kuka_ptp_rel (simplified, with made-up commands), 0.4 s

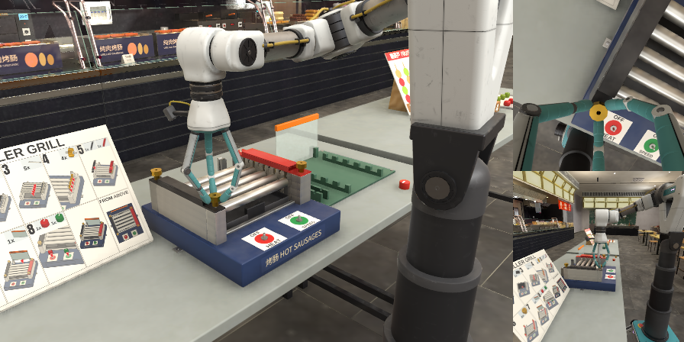R joints 67 22 -90 115 68 -92 -166, 438 36 942, -1 -1 -100, -19 -98 1, 20, tips 0 -16 199, 14 9 199, -15 9 199. Torso joints 491. Base. Camera -140 641 1326, 57 -73 -37, -80 -61 -2

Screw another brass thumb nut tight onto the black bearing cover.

PTP_REL {A1 -5.03, A2 -0.09, A3 5.40, A4 -0.16, A5 -2.65, A6 -3.80, A7 42.10}
GRIP(5.3)
SET_index({index_x -1.2, index_y 0.0, index_z -0.5})
SET_middle({middle_x 1.0, middle_y -1.0, middle_z -0.6})
